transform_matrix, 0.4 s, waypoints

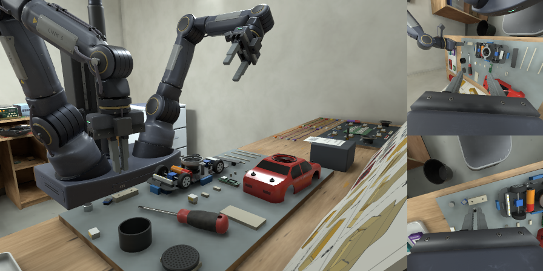R 374 -196 97, 0 1 -100, 18 98 1, 8. L 428 160 308, -1 -70 -71, 1 71 -70, 56. Base. Camera 881 -495 298, -64 74 -23, 76 65 -1
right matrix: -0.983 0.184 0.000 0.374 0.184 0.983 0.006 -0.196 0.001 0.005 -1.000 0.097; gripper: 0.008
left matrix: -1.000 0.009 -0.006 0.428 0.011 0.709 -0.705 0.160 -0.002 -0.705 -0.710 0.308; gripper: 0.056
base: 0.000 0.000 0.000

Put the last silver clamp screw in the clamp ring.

right matrix: -0.990 0.140 -0.003 0.423 0.140 0.990 0.003 -0.060 0.003 0.002 -1.000 0.128; gripper: 0.000
left matrix: -1.000 0.009 -0.006 0.429 0.011 0.709 -0.705 0.161 -0.003 -0.705 -0.709 0.308
